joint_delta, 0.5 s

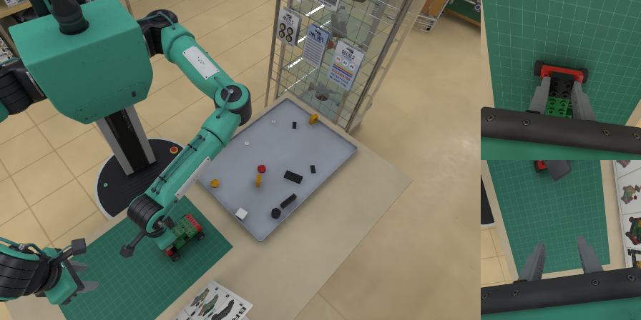R joints 110 47 -109 87 -63 79 117, 645 -263 211, -4 26 -96, 99 15 1, 46. L joints 89 5 -98 76 91 -82 -10, 614 -76 73, 0 0 -100, -99 -15 0, 31. Torso joints 561. Base. Camera 977 -63 963, -45 32 -84, 56 83 1

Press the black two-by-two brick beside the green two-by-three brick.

R501500500501500500501500 L500499500498500499500469 B500500500
